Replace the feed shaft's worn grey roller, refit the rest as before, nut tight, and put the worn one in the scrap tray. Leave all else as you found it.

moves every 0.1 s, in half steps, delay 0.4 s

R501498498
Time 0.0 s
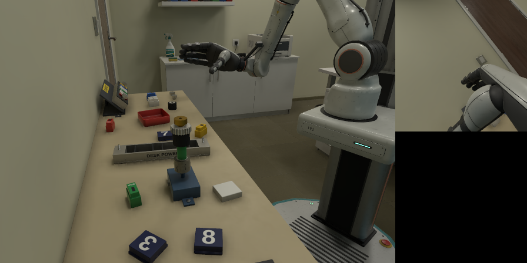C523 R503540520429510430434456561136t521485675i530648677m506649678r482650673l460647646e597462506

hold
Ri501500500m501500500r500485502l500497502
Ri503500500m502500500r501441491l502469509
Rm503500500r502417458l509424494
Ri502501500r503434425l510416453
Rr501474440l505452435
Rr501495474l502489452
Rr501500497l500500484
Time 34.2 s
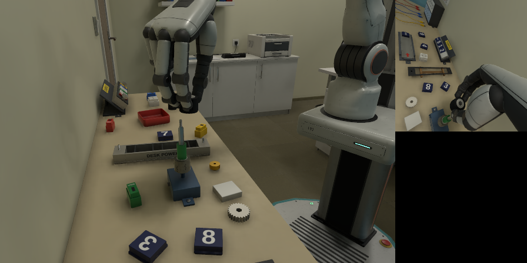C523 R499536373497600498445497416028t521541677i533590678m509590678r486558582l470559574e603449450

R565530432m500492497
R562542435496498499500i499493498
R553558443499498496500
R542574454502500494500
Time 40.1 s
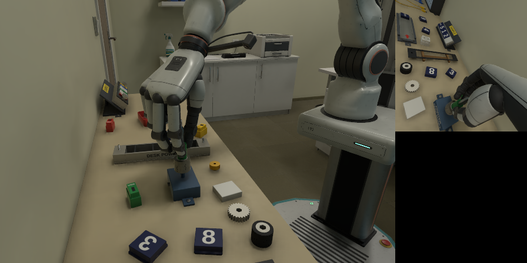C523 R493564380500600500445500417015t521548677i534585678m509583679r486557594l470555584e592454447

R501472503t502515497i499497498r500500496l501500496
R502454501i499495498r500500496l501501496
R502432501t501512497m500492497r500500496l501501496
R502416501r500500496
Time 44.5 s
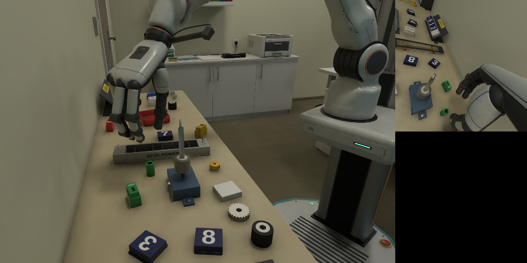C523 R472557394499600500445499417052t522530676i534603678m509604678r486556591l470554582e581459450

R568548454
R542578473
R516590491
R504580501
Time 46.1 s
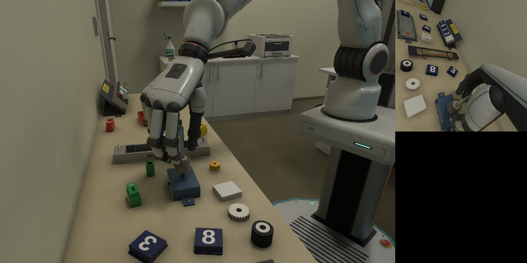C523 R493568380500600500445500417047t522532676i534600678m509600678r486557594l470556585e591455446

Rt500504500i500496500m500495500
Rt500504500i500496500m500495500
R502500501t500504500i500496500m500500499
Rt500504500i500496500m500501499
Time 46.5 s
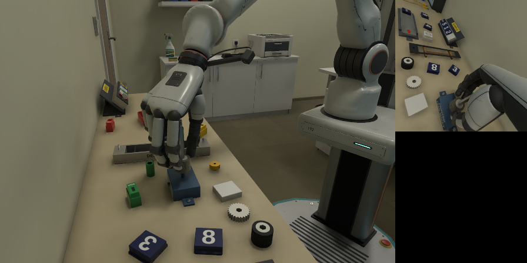C523 R493571380500600500446500416037t521536676i534595678m509593678r486557594l470556585e589456445

Rt500501500i499500500m500498499
R502496501t501506498i499498499m500494499r500501498l500500499
R502490501t501510497i499496498m499492498r500500496l501500496
R502476501r500500496
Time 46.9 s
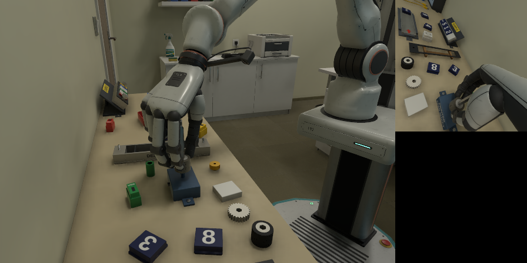C523 R493571380500600500446500416031t521540677i534591678m509592678r486557594l470556585e589456446

R501460503r500500496l501501496
R501438503i499496499m500494498r500500496l501501496
R502422501t501510498i499495499r500501496
R502408501r500501496l500501497
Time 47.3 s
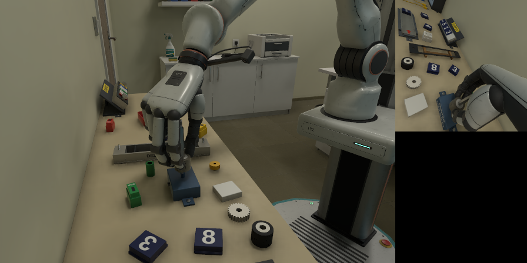C523 R493570380500600500446500416028t521541676i533591677m509590678r486557591l470556582e589456446

R502404501t500510498r500501496l500501497
R501408503t500512497i500494499m500493498r499501496l500501497
R501422504t501513497m500492498r499501497l500501497
R496444518500502500500m500492497r499501497
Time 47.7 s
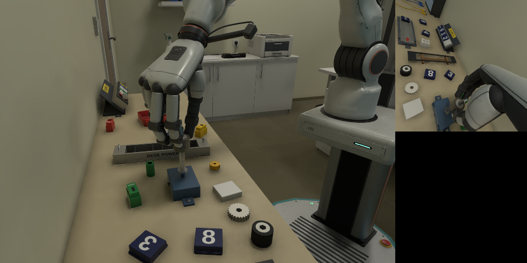C523 R493556380500600500446500416028t522541676i533591677m509590678r486557586l470557577e594453448

R491464537499504504500t501514496i499494498r500502498l500501498
R486484563494512511500
R481500582489520517500
R479510592488526521500t500514497r499502499
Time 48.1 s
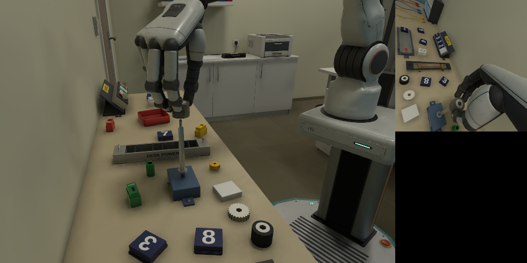C523 R493538380500600500445500416028t521541676i534590678m509590678r486558581l469559574e599451450

R477514592488528521500
R478514590491530520500
R479514586492532516500
R479514586493534514500
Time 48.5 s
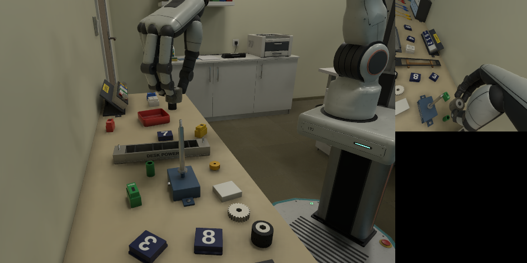C523 R488536394490599495437489423028t522541676i534590677m509590678r486560580l469559572e605448455

R477514585493534512500
R477514585495536509500
R475514585493538506500
R476514583494538504500
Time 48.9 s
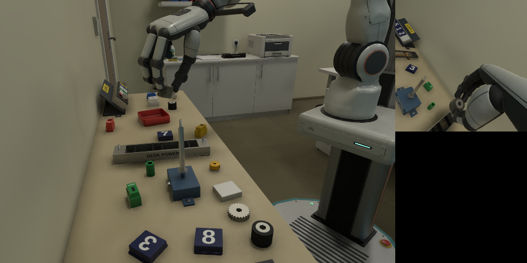C523 R482539414475596491423474441028t521541676i534590677m509590678r485561579l469560572e614446460

R475514580496536501500
R479510565496530499500
R481506553497524497500
R486506544499520497500
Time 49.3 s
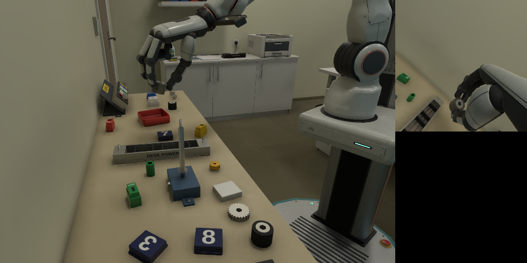C523 R476542432467594493412467466028t521541676i534590677m509590678r485561579l469560572e617445461

R488504538499518497500
R491502524499512497500
R495500515501508498500
R496500511501506498500
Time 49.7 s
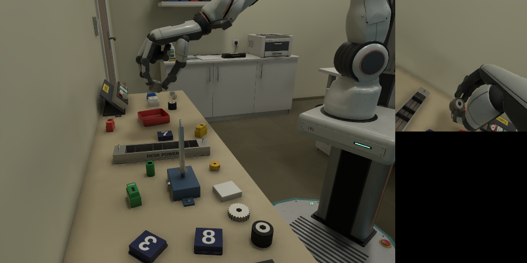C523 R472544446468595496406467486028t521541676i534590677m509590678r485561579l469560572e614446462

R496498511501504496500
R497500514501506496500e494500500
R495498513501506498500e500510500
R498498516499508497500
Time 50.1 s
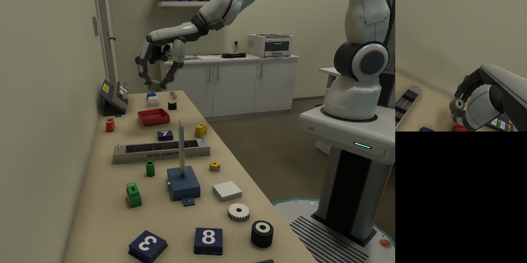C523 R470545452468595497405468495028t521541676i534590677m509590678r485561579l469560572e613446462

R494484521499510497500
R496496524499510496500
R494500521501510498500
R496500518501508498500
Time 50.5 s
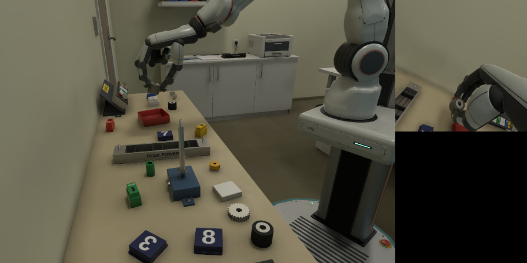C523 R469547453470595498405470497028t521541676i534590677m509590678r485561579l469560572e611446462

R497500514501508498500
R493504525499512496500
R484512550499520491500
R475518570497528486500
